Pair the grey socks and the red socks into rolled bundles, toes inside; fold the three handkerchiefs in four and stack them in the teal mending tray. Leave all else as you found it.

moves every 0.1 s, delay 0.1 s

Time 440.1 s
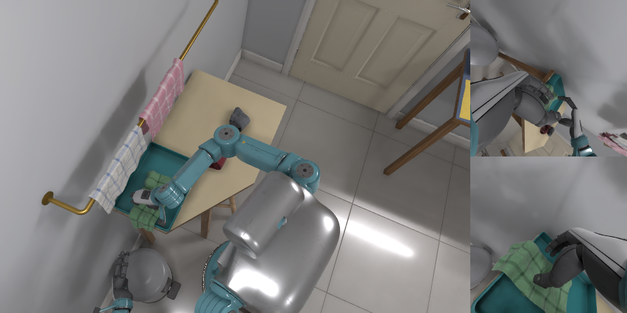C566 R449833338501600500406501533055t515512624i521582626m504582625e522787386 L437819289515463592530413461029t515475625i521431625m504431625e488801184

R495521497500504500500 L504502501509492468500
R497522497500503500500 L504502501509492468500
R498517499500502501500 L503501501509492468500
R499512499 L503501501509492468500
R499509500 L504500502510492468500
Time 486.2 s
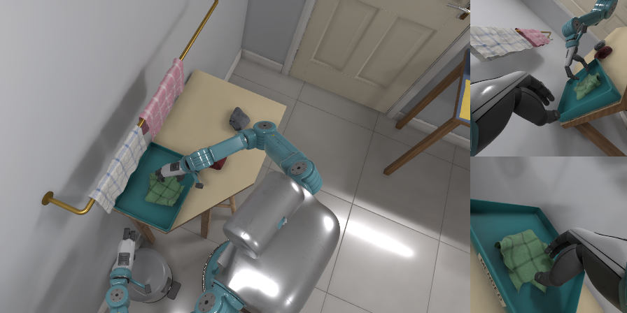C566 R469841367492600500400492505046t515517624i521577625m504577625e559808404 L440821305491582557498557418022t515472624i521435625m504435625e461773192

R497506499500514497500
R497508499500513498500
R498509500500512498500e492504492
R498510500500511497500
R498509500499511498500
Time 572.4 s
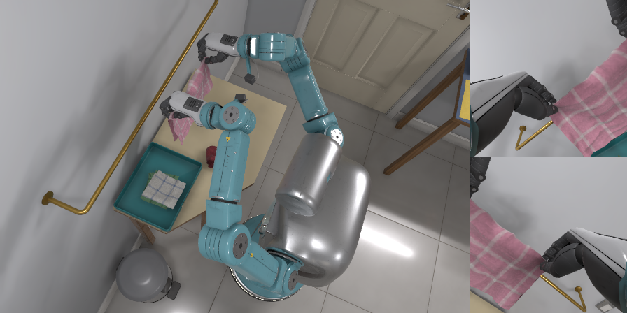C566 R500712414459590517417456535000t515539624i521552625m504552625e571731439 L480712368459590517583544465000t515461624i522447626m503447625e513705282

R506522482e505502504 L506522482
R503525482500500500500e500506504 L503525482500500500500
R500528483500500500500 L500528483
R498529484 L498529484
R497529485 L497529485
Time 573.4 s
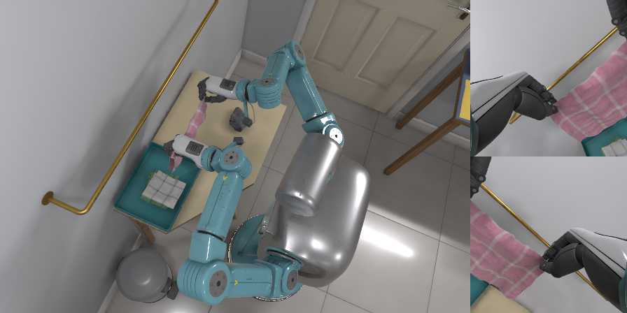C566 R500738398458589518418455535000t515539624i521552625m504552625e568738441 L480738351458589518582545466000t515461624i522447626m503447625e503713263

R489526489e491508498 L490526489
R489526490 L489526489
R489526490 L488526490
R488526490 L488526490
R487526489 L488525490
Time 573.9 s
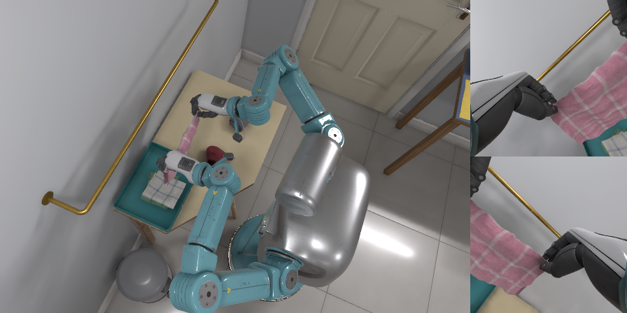C566 R494752392458589517418455535000t515539624i521552625m504552625e562743439 L474752346458589518582545466000t515461624i522447626m503447625e498720257

R488526489 L488525489
R488525489 L488526489e494514488
R488525489 L488526489e495513488
R488525488500500501500 L488525488
R488525488 L488525488500500501500
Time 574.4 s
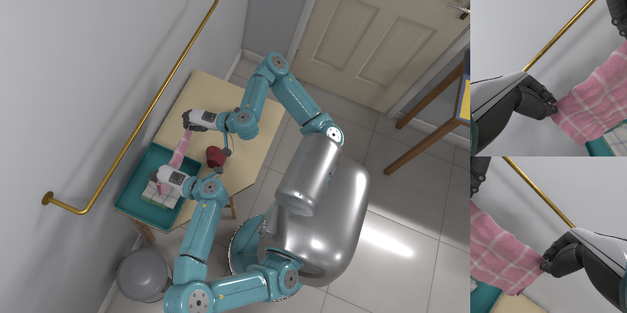C566 R487766387459589518418455535000t515539624i521552625m504552625e555749436 L468766340458589517582545465000t515461624i522447626m503447625e494727251

R488525488e489511493 L488525488
R488524489500500501500e489510491 L487524489
R487523490e490510492 L486523489501500501500
R486523490501500501500 L486523490
R485523490 L486523491501500501500
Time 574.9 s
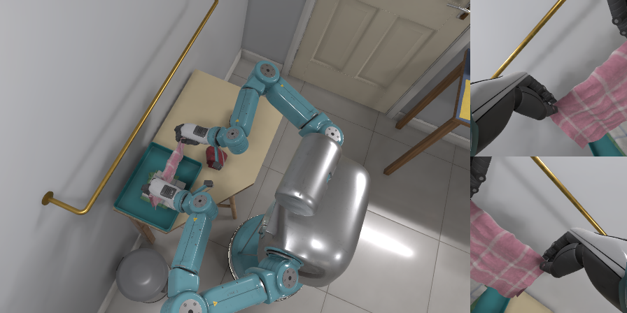C566 R481778381457589518418454535000t515539624i521552625m504552625e549755432 L461778334457589518582546466000t515461624i522447626m503447625e492736245

R484522492500500502500 L484522491500500502500
R483521493500500502500 L483521492500500502500e498514492
R483519493501499502500 L482519494501500502500e499510494
R482518495501500502500 L482518495501500502500
R481517496501500502500 L481517496501500502500
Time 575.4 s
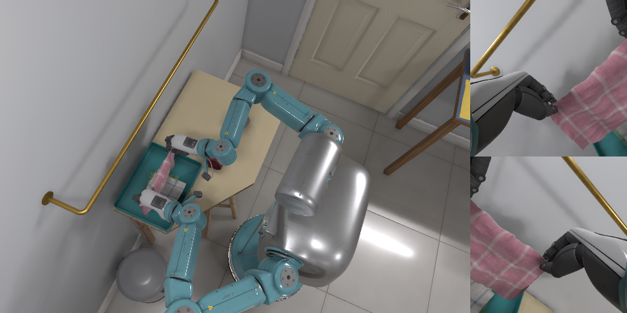C566 R472790377455587519420451534000t515539624i521552625m504552625e544761427 L452790330455587519580549466000t515461624i522447626m503447625e490744241

R481515498500500502500 L480516497501500502500
R481514498500500502500 L480514498501500502500
R480512500501500502500 L480512500501500502500
R480510501501499502500 L481510501
R481509503 L481508502500500501500
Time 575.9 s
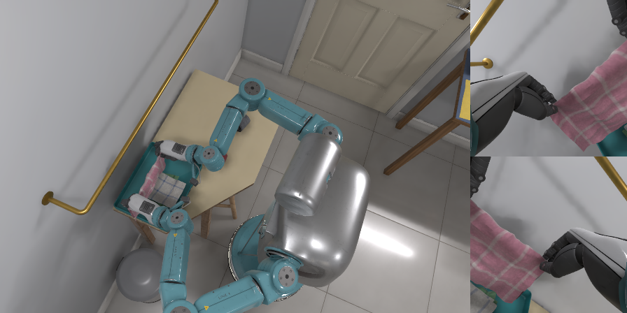C566 R461797376452585520421448533000t515539624i521552625m504552625e540767422 L442797329452585520579552467000t515461624i522447626m503447625e489750240

R481507504500500502500 L481506504500500501500e496503508
R481505504 L481505505501500501500e496502509
R482504504 L482504504501500501500e496503509
R483503504 L483503504e496503509
R484503505 L484503505500500501500e497501507
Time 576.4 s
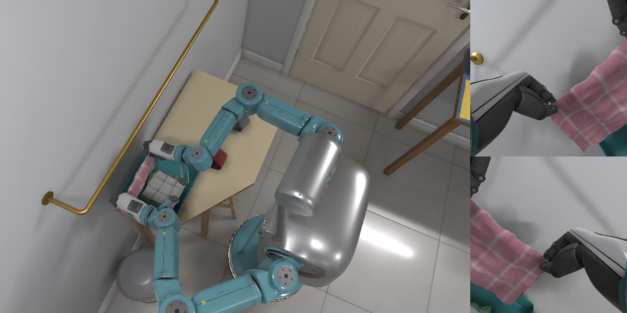C566 R451801378450584521422446533000t515539624i521552625m504552625e539769419 L432801331451584521578554467000t515461624i522447626m503447625e487752244

R484501505 L484501505
R487501504500500501500 L487501504
R492502503 L492502502
L496501501
R500499500
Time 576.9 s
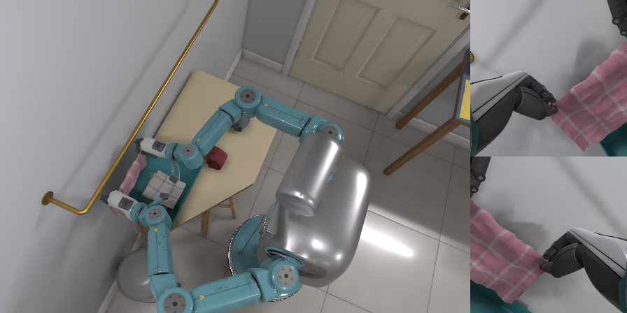C566 R444802380450584521423446533000t515539624i521552625m504552625e538770416 L425802334450584521577554468000t515460624i522447626m503447625e485753247

hold
hold
hold
hold
hold
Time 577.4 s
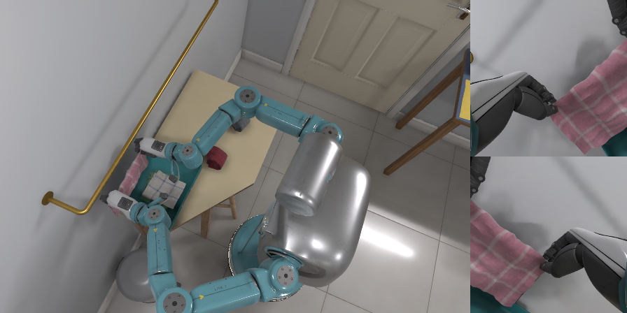C566 R444802380450584521423446533000t515539624i521552625m504552625e538770417 L424802334450584521577554468000t515460624i522447626m503447625e485753248

hold
hold
hold
hold
hold
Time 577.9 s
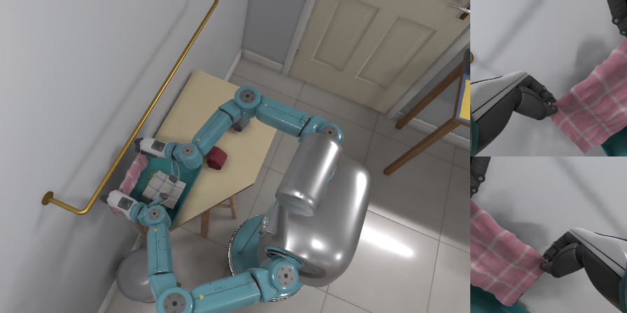C566 R444802380450584521423446533000t515539624i521552625m504552625e538770417 L425802334450584521577554468000t515460624i522447626m503447625e485753247

hold
hold
hold
hold
hold
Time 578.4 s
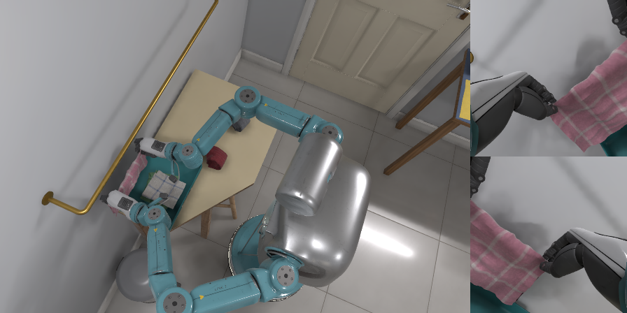C566 R444802380450584521423446533000t515539624i521552625m504552625e538770417 L425802334450584521577554468000t515460624i522447626m503447625e485753247

hold
R502506499 L502505500
R504512499 L505509499
R505515499501500501500 L506512499501500501500
R506515499 L505511499
R506514498 L505512499500500501500
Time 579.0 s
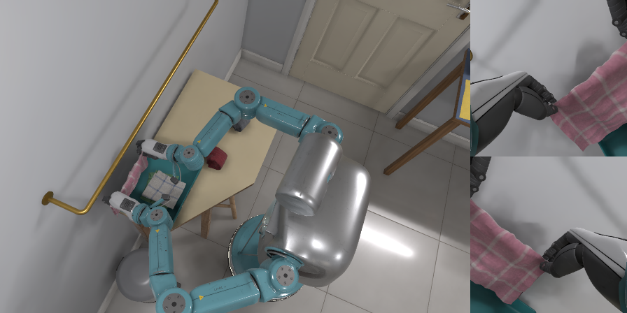C566 R445806380449584521423445532000t515539624i521552625m504552625e538773417 L426805333449584521577555468000t515460624i522447626m503447625e485755247

R506514498 L506511498
R506514498 L507512498
R507514498 L507511498
R508514498 L508510497e500503499
R509514497e501506502 L509510497e500502498
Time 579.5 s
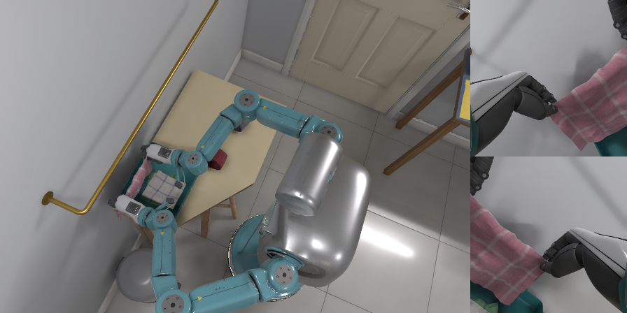C566 R449813379449583521423445532000t515539624i521552625m504552625e539777417 L429811333449583521577556468000t515460624i522447626m503447625e485759246

R510514497e501505501 L510511497e500505498
R512514496e502506501 L511513496e501507497
R513515496e502508501 L512513495e501507496
R513515495 L513513495e501507496
R513515495 L513513495e501507496
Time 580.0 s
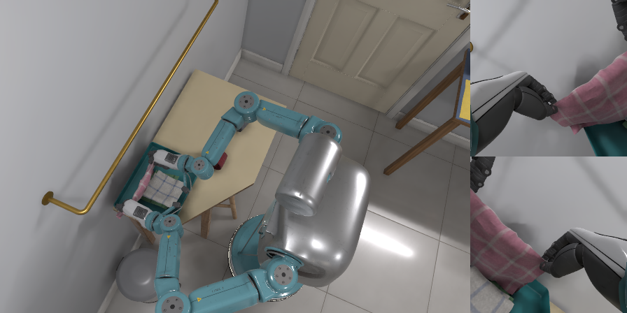C566 R454821377449583521423444532000t515539624i521552625m504552625e540781418 L435817330449583522577556468000t515460624i522447626m503447625e485762245

R513514494 L514513495e501507497
R514515495 L514514495500500499500
R514514494500500499500 L514514495
R514515495 L514514494499500499500
R514514494499500498500 L514514494499500498500
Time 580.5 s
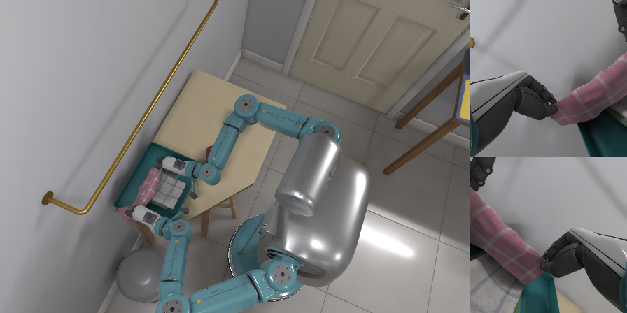C566 R461828374449583521423445532000t515539624i521552625m504552625e541786418 L442824328449583522577555468000t515460624i522447626m503447625e486766243

R514514495 L514513495
R513513495499500498500 L514513495
R512512495 L512512495499500499500e500503501
R511512495500500499500 L511511496499500498500
R511511496500500499500e501503498 L510510497499500498500
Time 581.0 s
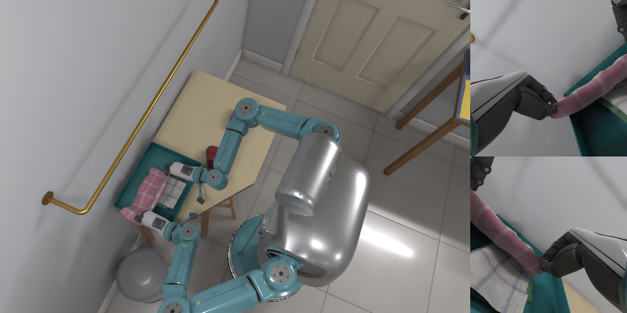C566 R469835371452585520422448533000t515539624i521552625m504552625e543791418 L449831324451585520578553467000t515460624i522447626m503447625e486770242

R510510496499500498500 L510511496
R509508496499500498500 L509509496500500498500
R509509496499500498500 L509508496500500498500e503509495
R507508497 L508507497499500498500e503510495
R507507498500500498500 L507506497e503510496
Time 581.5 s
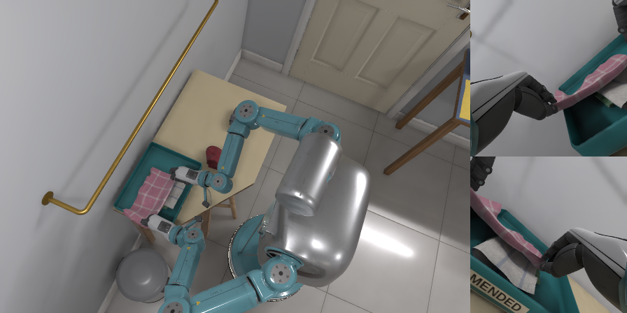C566 R474841369454587519420450534000t515539624i521552625m504552625e543793417 L454836322454587520580550467000t515460624i522447626m503447625e487772241

R506505498 L505505498499500499500
R506505498499500498500 L505505498
R505505497 L506504498500500498500
R505504498499500499500 L506504498500500498500
R503502499500500499500
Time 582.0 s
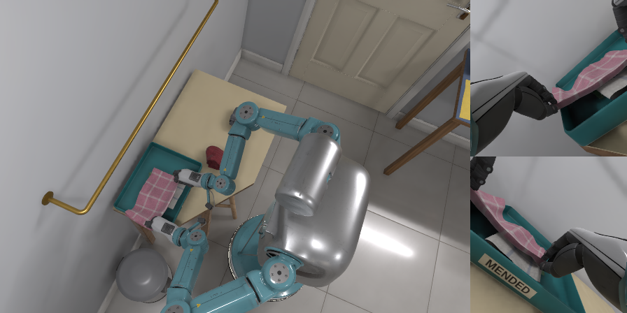C566 R477844367456588518419453534000t515539624i521552625m504552625e544795417 L457839321456588518581548466000t515460624i522447626m503447625e488775239

R501501500
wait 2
L500500500
Rt501507498i500494498m500499499 Lt501491497i498507497m501502498
R501500500t500500499i500501499m500504500 L501501500499500499500t500499499i499499499m501497500
R501500499499500499500t500493500i500509500m500510500 L502501499t500507500i499490500m501491500
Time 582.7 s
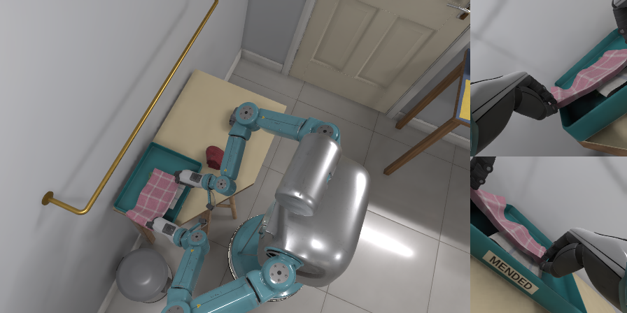C566 R478844367457588518418453534000t515539624i521552625m504552624e544795417 L458839321457588518582547466000t515460624i521447626m504447625e488775239

R502500499t500490501i500512500m500511501 L502500499500500499500t500510500i500488500m500490500
R502499499499500498500 L501499499500500498500t500511501i500490500m500492500
R502498500 L502498500t500506501i500496500
R502496500499500498500 L503496500499500498500t500502500
R503495499499500498500m500501500 L503495499499500498500
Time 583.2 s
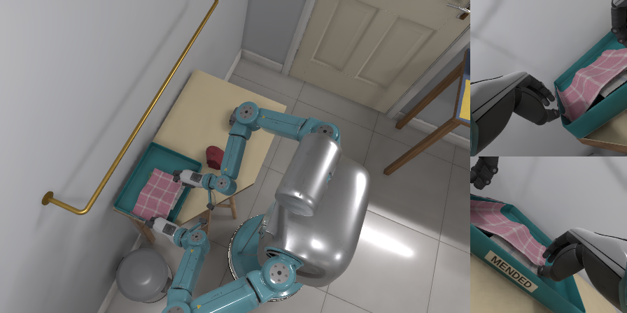C566 R479844367459590517417456535019t515530624i521564625m504564625e544795417 L459839320459590517583544465020t515471625i521435625m504436625e488775239

R503493498500500498500 L503493498499500498500
R504490498500500498500e497492501 L504491498
R505487498 L504489498499500499500
R505486499499500499500 L504488498499500499500
R504484499 L504486498500500499500
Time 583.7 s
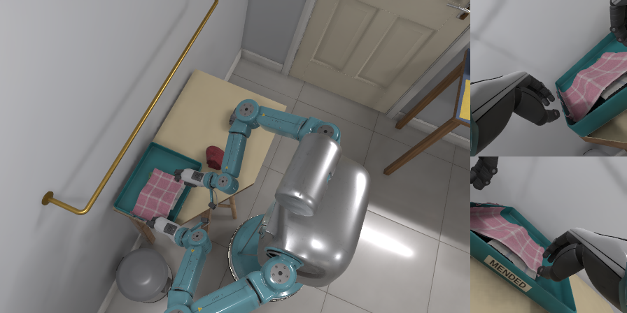C566 R481839366462591516416459535021t515529625i521564625m504564625e543793418 L461835319462591516584541465020t515470624i521436626m504436625e489772237

R503481499 L504484498e502490496
R503479499 L503482499
R503478499 L503481499
R502483499 L503486499
R501492499 L501493500
